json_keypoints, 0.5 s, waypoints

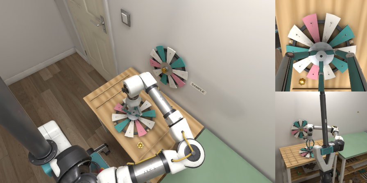R 479 -28 61, 0 0 -100, 84 -54 0, 32, tips 0 -22 198, 19 12 199, -19 11 199. Camera 223 -313 867, 40 39 -83, 71 -71 1
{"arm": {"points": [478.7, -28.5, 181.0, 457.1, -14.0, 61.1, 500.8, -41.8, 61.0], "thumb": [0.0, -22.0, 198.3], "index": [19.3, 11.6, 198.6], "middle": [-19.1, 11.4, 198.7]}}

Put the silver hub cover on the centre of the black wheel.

{"arm": {"points": [478.5, -27.3, 166.0, 463.7, -17.6, 45.9, 494.9, -37.5, 46.1], "thumb": [0.0, -8.4, 194.6], "index": [1.5, 0.3, 191.7], "middle": [-0.3, 0.1, 191.8]}}
